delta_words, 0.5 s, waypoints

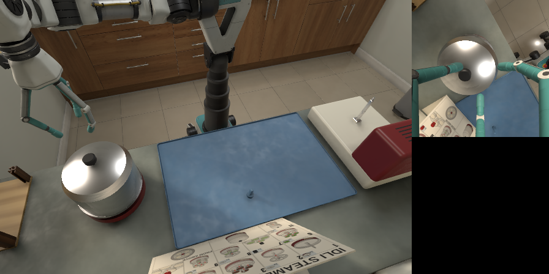R -339 425 373, 0 100 -1, 73 1 68, 69, tips 0 -42 199, 35 21 199, -35 20 199. Base. Camera 734, -1 79 62, 100 1 0

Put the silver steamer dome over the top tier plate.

R left 5 up 6 away 17 tipaway 1 open 1t500500500i500500500m500500500 B500500500
